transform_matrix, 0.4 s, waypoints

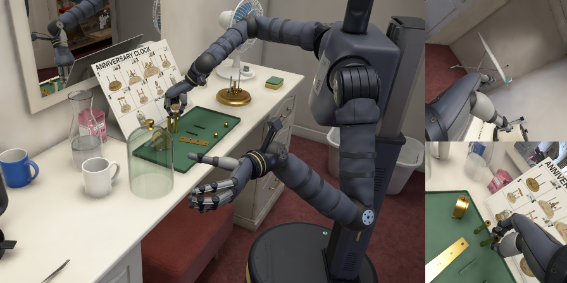R 598 -104 82, 0 0 -100, 99 17 0, 4, tips 15 37 124, 24 57 125, 6 55 125, -10 40 61, -21 39 55. L 448 562 290, 97 20 12, 19 -98 10, 96, tips 15 12 123, 21 -106 124, 4 -106 125, -13 -107 122, -28 -104 102. Camera 373 1229 762, 5 -86 -51, -99 -9 5
right matrix: -0.171 0.985 -0.002 0.598 0.985 0.171 0.000 -0.104 0.000 -0.002 -1.000 0.082; gripper: 0.004; thumb: 0.015 0.037 0.124; index: 0.024 0.057 0.125; middle: 0.006 0.055 0.125; ring: -0.010 0.040 0.061; little: -0.021 0.039 0.055
left matrix: -0.136 0.193 0.972 0.448 0.078 -0.976 0.205 0.562 0.988 0.104 0.118 0.290; gripper: 0.096; thumb: 0.015 0.012 0.123; index: 0.021 -0.106 0.124; middle: 0.004 -0.106 0.125; ring: -0.013 -0.107 0.122; little: -0.028 -0.104 0.102

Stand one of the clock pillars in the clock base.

right matrix: -0.171 0.985 -0.001 0.599 0.985 0.171 0.000 -0.104 0.000 -0.001 -1.000 0.100; gripper: 0.000; thumb: 0.016 0.049 0.120; index: 0.023 0.051 0.123; middle: 0.006 0.049 0.122; ring: -0.010 0.041 0.057; little: -0.021 0.040 0.052
left matrix: -0.137 0.193 0.972 0.447 0.078 -0.976 0.205 0.562 0.988 0.104 0.118 0.290
